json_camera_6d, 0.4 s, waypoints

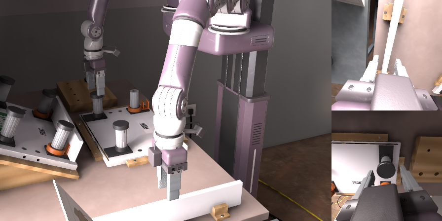R -263 -82 1523, -1 91 41, -59 -33 74, 68. L 6 187 966, -1 92 40, -41 -37 83, 43. Base. Camera 671, 1 -92 -40
{"right": {"position": [-0.263, -0.082, 1.523], "rotation": [-0.811, 0.232, -0.537, -0.585, -0.334, 0.739], "gripper": 0.068}, "left": {"position": [0.006, 0.187, 0.966], "rotation": [-0.914, 0.153, -0.377, -0.407, -0.371, 0.835], "gripper": 0.043}, "base": [0.000, 0.000, 0.000]}

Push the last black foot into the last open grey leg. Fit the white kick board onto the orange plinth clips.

{"right": {"position": [-0.282, -0.134, 1.585], "rotation": [-0.764, 0.259, -0.591, -0.646, -0.311, 0.697], "gripper": 0.070}, "left": {"position": [0.006, 0.187, 0.966], "rotation": [-0.914, 0.152, -0.377, -0.406, -0.370, 0.835], "gripper": 0.043}, "base": [0.000, 0.000, 0.000]}
